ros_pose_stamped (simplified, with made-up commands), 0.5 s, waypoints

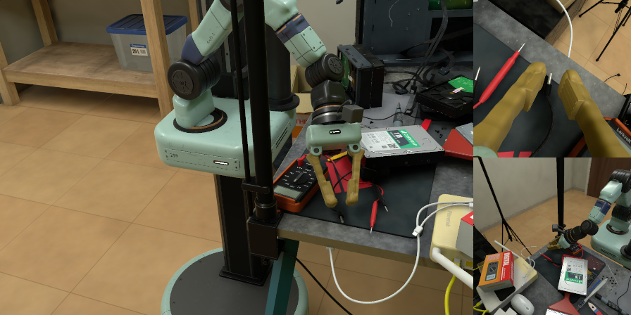R 248 346 41, 68 30 -67, 40 -92 0, 15. Camera 908 479 541, -77 -36 -53, -38 92 -8
pose: {position: {x: 0.2476, y: 0.3461, z: 0.0411}, orientation: {x: -0.893, y: -0.186, z: -0.400, w: 0.085}}
gripper: {position: 0.0153}

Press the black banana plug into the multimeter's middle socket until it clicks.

pose: {position: {x: 0.2478, y: 0.3468, z: 0.0204}, orientation: {x: -0.894, y: -0.186, z: -0.400, w: 0.085}}
gripper: {position: 0.0150}
